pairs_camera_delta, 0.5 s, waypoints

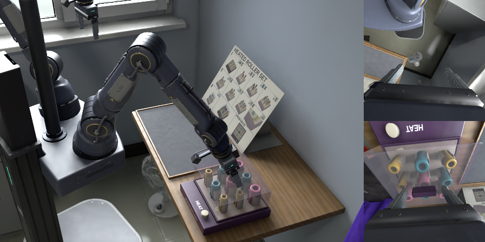R 169 179 1466, 33 67 67, -35 -57 74, 89. L -385 -371 1792, -2 80 60, -62 -48 62, 110. Base. Camera 1161, 2 -80 -60

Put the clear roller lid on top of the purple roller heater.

R: position x=-2 y=-42 z=-33 rotation rx=+0.1 ry=-0.3 rz=-0.1 grip=+1 | L: position x=+1 y=+0 z=+0 | base forward=+0 left=+0 turn_left=+0.0
